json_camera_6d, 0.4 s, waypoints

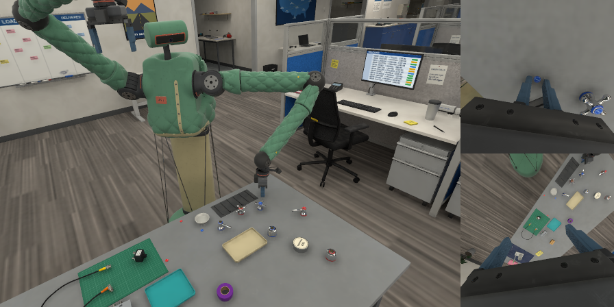R -378 -347 862, 6 87 49, 99 0 -11, 110. L 176 215 1417, 6 87 49, -10 49 -87, 22. Camera 902, -6 -87 -49
{"right": {"position": [-0.378, -0.347, 0.862], "rotation": [0.098, -0.494, 0.864, 0.994, 0.000, -0.113], "gripper": 0.110}, "left": {"position": [0.176, 0.215, 1.417], "rotation": [0.993, -0.003, -0.119, -0.102, 0.490, -0.866], "gripper": 0.022}}

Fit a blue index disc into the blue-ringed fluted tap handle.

{"right": {"position": [-0.378, -0.347, 0.862], "rotation": [0.097, -0.495, 0.864, 0.994, 0.000, -0.112], "gripper": 0.110}, "left": {"position": [0.176, 0.215, 1.418], "rotation": [0.993, -0.005, -0.120, -0.102, 0.485, -0.868], "gripper": 0.018}}
